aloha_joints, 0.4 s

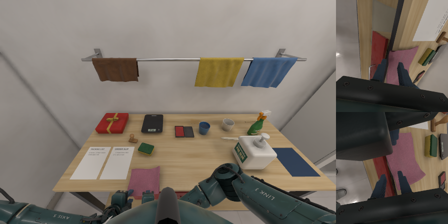R joints 45 -2 -119 93 1 -84 29, 286 96 779, 62 17 -76, 77 0 63, 30. L joints 39 52 -114 119 -25 -62 24, 290 181 775, 63 -15 -76, 77 -1 64, 30. Torso joints 486. Base. Head 0 38. Camera 116 0 1427, 79 0 -62, 0 -100 0
[0.676, 0.916, -1.991, 2.071, -0.432, -1.088, 0.417, 0.27, 0.785, -0.028, -2.072, 1.631, 0.018, -1.460, 0.511, 0.27, 0.486, 0.000, 0.000, 0.000, -0.001, 0.663]

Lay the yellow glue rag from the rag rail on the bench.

[0.717, 0.994, -1.994, 2.191, -0.400, -1.118, 0.366, 0.27, 0.840, -0.001, -2.056, 1.762, 0.058, -1.546, 0.503, 0.27, 0.487, 0.000, 0.000, 0.000, -0.001, 0.664]
